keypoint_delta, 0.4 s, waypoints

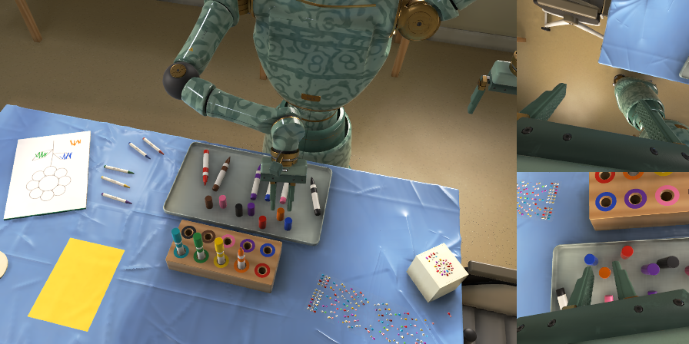R 64 980 626, -4 86 -51, -100 0 7, 30. L 548 743 726, 0 100 0, -97 0 23, 110. Base. Camera 1046, 0 80 60, 100 -1 0

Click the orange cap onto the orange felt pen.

R500533500501502502501502502 L500500500 B500500500
